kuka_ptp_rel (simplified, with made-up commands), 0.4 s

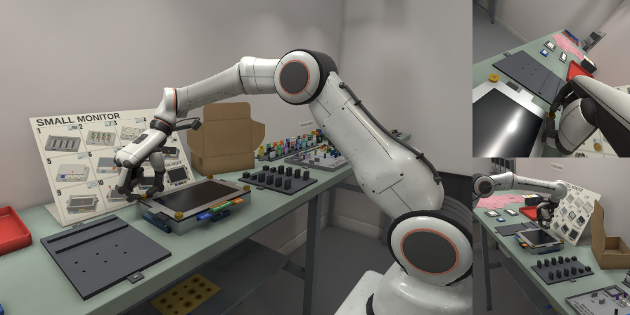R joints -4 36 67 13 93 -123, 685 189 41, -1 4 -100, 0 100 4, 5, tips 24 48 154, 26 84 156, 9 64 89, -14 60 80, -31 60 73. Torso joints 355. Base. Camera 11 531 339, 66 -71 -25, -73 -68 -2

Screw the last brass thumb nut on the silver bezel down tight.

PTP_REL {A1 -2.09, A2 -13.66, A3 20.44, A4 10.44, A5 -34.05, A6 36.30}
GRIP(0.0)
